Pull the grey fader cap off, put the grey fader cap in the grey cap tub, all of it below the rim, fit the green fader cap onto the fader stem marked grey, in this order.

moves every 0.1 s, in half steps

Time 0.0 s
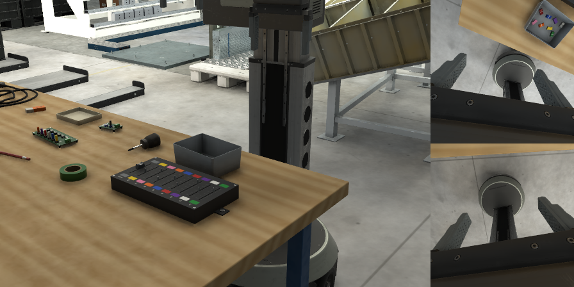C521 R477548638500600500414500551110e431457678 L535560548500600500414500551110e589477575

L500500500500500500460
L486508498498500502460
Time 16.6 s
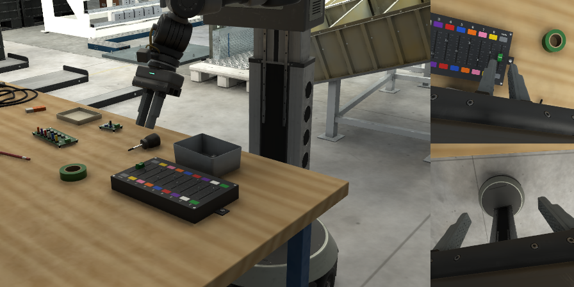C521 R477548638500600500414500551110e431457678 L459599538469588464425501566021e537527581

hold
hold
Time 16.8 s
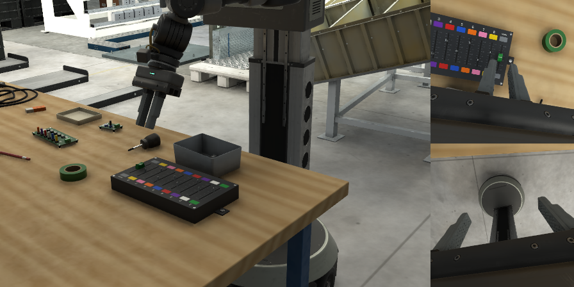C521 R477548638500600500414500551110e431457678 L459599538469588464425501566021e537527581

hold
hold
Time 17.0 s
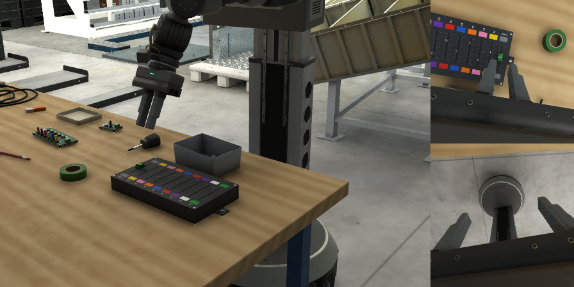C521 R477548638500600500414500551110e431457678 L459599538469588464425500566021e537527581

hold
hold
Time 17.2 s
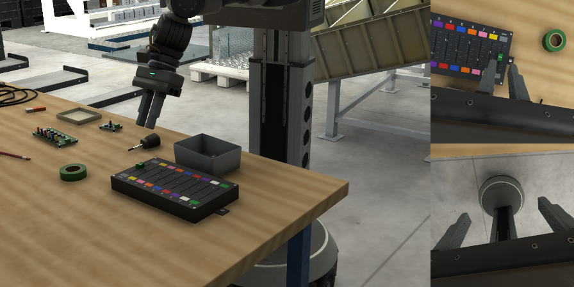C521 R477548638500600500414500551110e431457678 L459599538469588464425500566021e537527581

hold
hold
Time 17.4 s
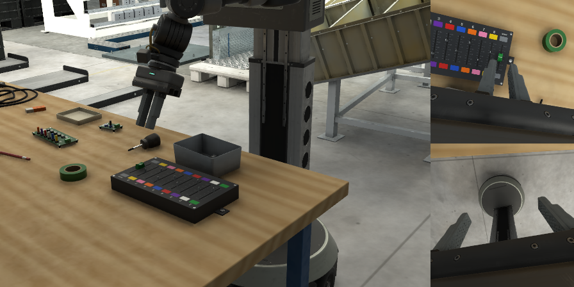C521 R477548638500600500414500551110e431457678 L459599538469588464425500566021e537527581

hold
hold
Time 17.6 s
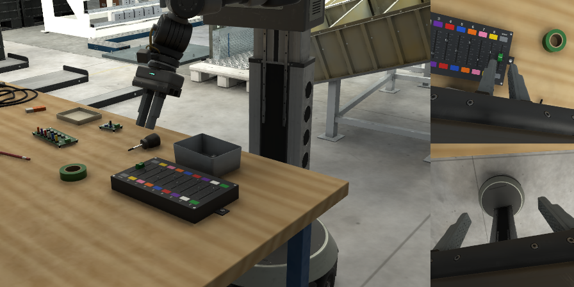C521 R477548638500600500414500551110e431457678 L459599538469588464425500566021e537527581

done
